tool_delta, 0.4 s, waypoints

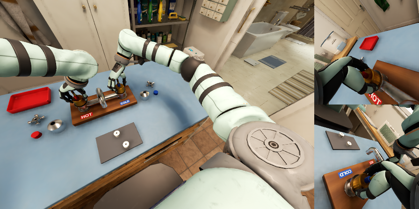R -155 375 383, 0 100 0, -62 0 -78, 41, tips 13 13 105, 21 66 106, 6 66 106. L -311 376 293, 0 100 -1, 99 0 12, 40, tips 14 -13 105, 20 -66 106, 5 -66 106. Base. Camera 465, 7 79 60, 100 -8 0

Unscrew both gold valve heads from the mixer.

R501499500501500591508t499496500i499505500m500504499 L500501500500501591509t499505500i500496500m500495500 B500500500
